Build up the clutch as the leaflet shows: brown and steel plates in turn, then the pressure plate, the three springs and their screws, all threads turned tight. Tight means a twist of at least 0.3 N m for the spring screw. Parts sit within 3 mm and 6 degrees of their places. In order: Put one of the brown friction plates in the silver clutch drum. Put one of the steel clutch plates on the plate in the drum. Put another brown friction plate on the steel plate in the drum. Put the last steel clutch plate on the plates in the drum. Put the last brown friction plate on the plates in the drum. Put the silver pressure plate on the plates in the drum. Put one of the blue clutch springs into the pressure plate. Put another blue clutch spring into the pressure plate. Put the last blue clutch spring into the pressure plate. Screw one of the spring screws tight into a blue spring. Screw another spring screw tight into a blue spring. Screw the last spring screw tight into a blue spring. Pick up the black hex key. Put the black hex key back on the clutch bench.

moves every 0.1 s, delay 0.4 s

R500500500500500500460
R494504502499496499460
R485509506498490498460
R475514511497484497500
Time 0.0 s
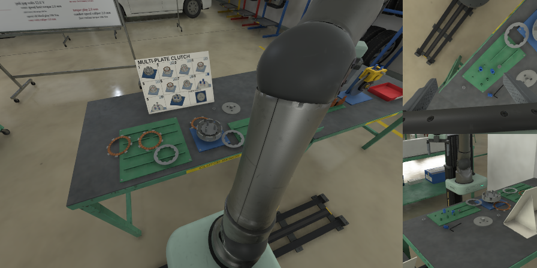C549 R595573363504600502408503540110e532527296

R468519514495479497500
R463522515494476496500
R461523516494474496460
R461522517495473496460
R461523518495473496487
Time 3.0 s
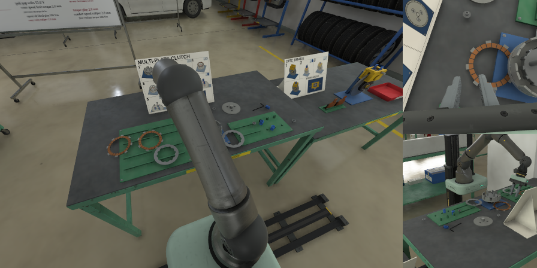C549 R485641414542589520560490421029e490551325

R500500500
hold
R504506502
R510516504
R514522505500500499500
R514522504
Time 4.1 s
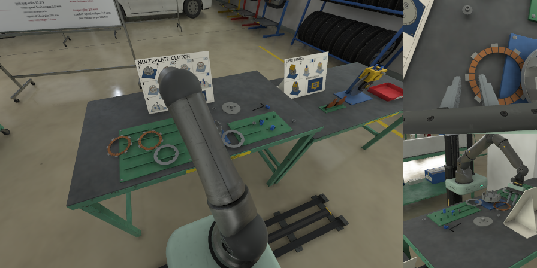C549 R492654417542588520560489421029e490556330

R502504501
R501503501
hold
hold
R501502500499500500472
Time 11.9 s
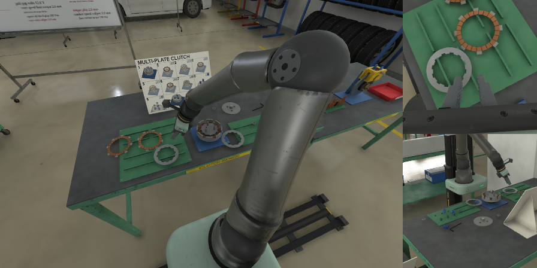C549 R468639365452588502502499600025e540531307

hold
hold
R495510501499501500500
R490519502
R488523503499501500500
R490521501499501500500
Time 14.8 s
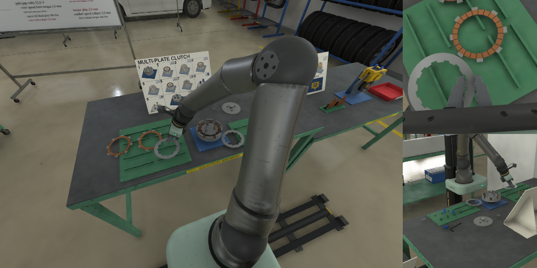C549 R463646367452588504509500600016e538536316

R532492512500518500500
R532492512500517500500
R532493512500517500500
R532492512500518500500
R532492512500518500500
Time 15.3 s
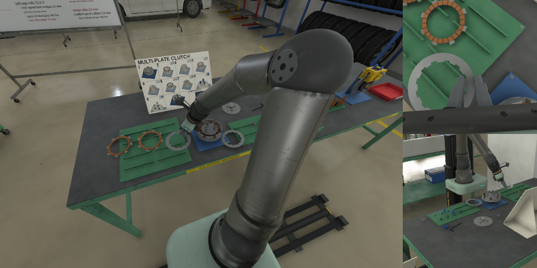C549 R480641374456588519541501591016e540531305

R532492511500517500500
R532492512500517500500
R532492512500518500500
R532492512500518499500
R532492511500517499500
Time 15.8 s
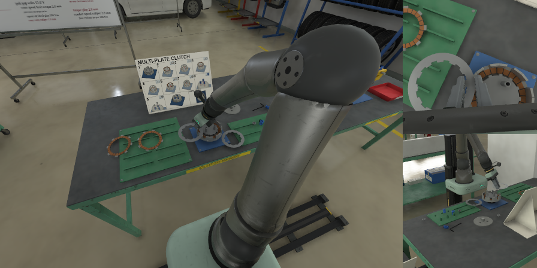C549 R498637381465588533569501572016e539527296

R530493510500516500500
R525498508500513500500
R518505506500510500500
R510514504500506500500
R504520502
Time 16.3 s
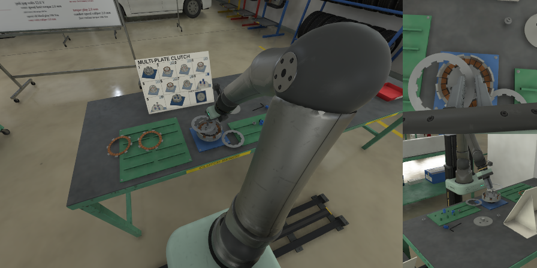C549 R516633387478588542589501546016e536526292

R501520500
R501516499
R500508499
R500502500
R500500500
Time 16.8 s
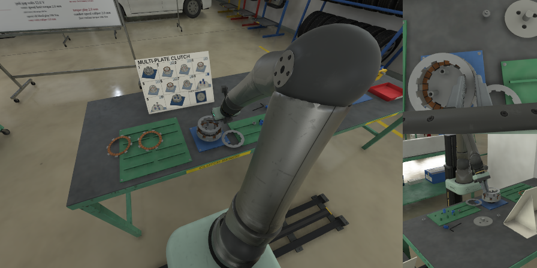C549 R523639390483588545594501534016e538527295

hold
hold
R500502500
R500504500499501500500
R500504500
R499503500
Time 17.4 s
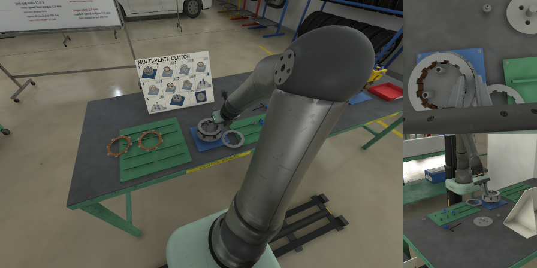C549 R523642390483588545594501534016e540528298

R500504500
R500504500
hold
hold
R500500500
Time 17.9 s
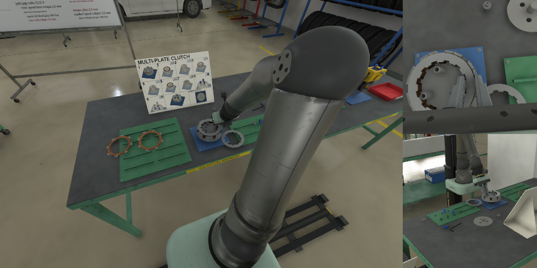C549 R523644390484588544594501533016e539528300

hold
R500500500500500500510
R500500500500500500506
hold
hold
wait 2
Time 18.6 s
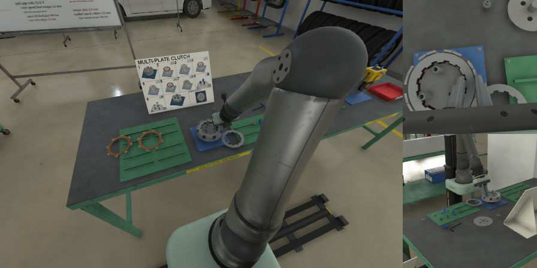C549 R523645390484588544594501533025e540529301

R500488498
R499476496500499500500
R488476494501498500500
R475483493501496499500
R461491492501494499500
R452498492501493499500
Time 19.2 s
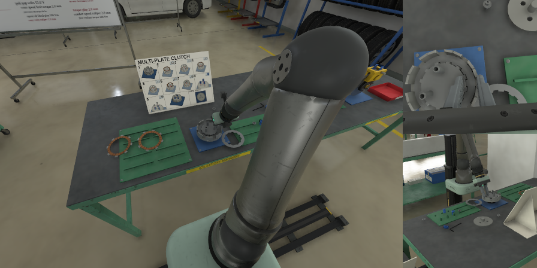C549 R523643389484588544594501533022e539528299

R448501492500493498500
R448500491501493498500
R448500491501493498500
R449501491501493498500
R448501491501493499500
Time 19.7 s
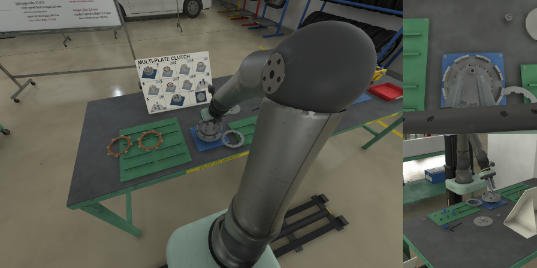C549 R507635385481588544591499541022e532525292

R448500491501493499500
R448500491501493498500
R448500491501492498500
R449501491501492499500
R448501491501493499500
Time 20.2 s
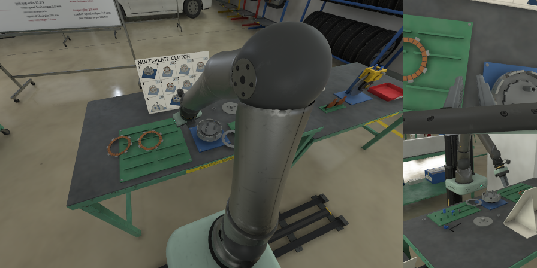C549 R478635380478588543585495553022e523526293

R448500491501493498500
R448500491501493498500
R450500491501493499500
R450500491501493499500
R453500492501493499500e480511511
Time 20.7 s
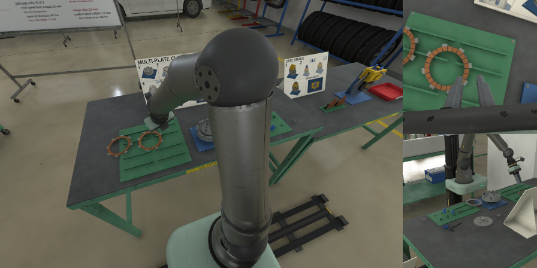C549 R450636375476588541576491564022e511529297

R458502493501494499500
R469506498501496499500
R478511501501497500500
R488515505
R494515505
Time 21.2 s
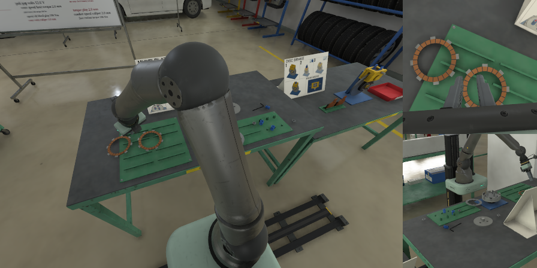C549 R422636370473588539566487574022e499534302

R497509504500500500500
hold
hold
hold
R498510505499500500507
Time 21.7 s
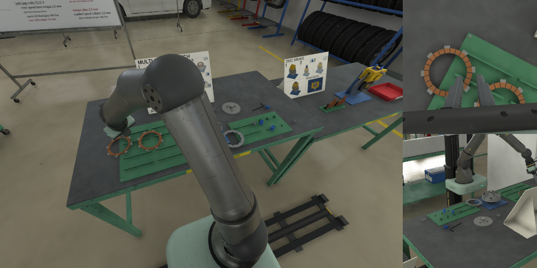C549 R411642371472588539563486577022e490539307

R495520510499501499500
R494524512
R494521509
R495518508
R496514506
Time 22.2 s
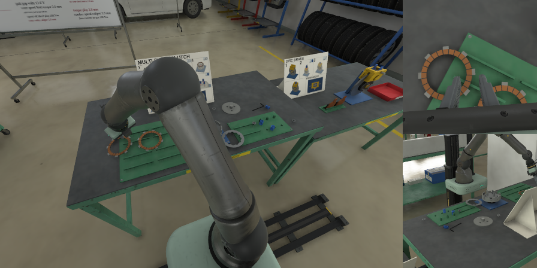C549 R410645373472588538563487576029e489541309

R497509503
R498505502
hold
R500500501
hold
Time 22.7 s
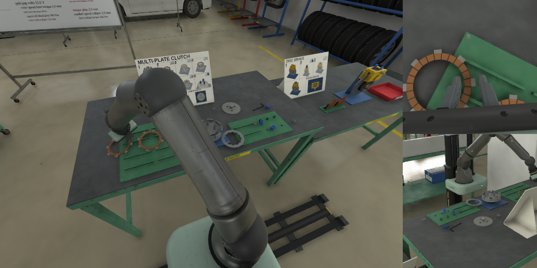C549 R407655377473588538563486576029e482548314

hold
R500500500500500500471
hold
hold
hold
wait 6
